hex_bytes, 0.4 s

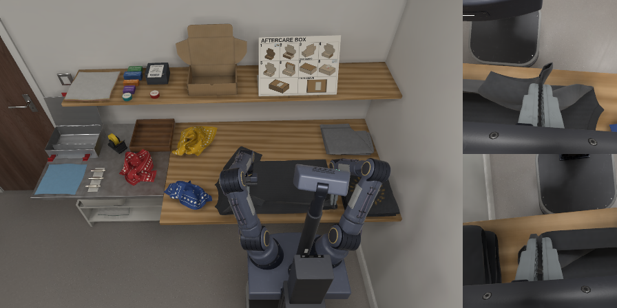R 496 1553 1002, -1 93 -38, -100 0 2, 6. L 31 1463 995, -1 92 -38, -100 0 2, 4. Base. Camera 2449, -2 75 66, 100 3 0

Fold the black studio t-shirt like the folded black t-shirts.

915801879800800800EF190F807873800800800FEF9317F2802
